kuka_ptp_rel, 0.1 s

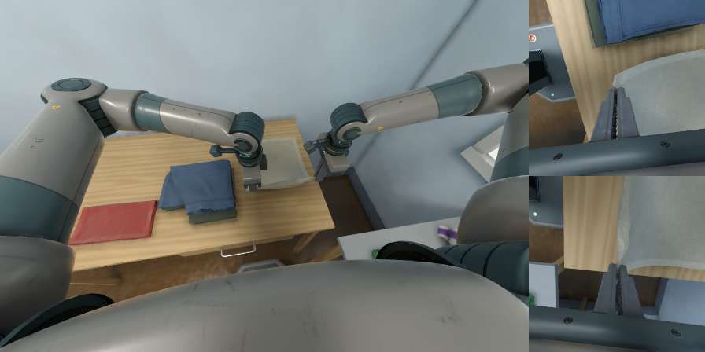R joints 98 54 -118 135 -104 71 -6, 433 -259 978, 3 0 -100, 100 -2 3, 4. L joints 85 14 -99 122 79 -85 18, 423 -17 988, 3 0 -100, 100 -2 3, 3. Torso joints 813. Base. Head -9 57. Camera 125 -12 1524, 53 -8 -84, -15 -99 0

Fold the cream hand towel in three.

R: PTP_REL {A1 -0.62, A2 0.06, A3 -0.20, A4 0.29, A5 0.81, A6 -0.04, A7 -0.04}
R: GRIP(1.6)
L: PTP_REL {A1 -0.50, A2 0.18, A3 -0.24, A4 0.72, A5 0.37, A6 0.80, A7 0.53}
L: GRIP(5.8)
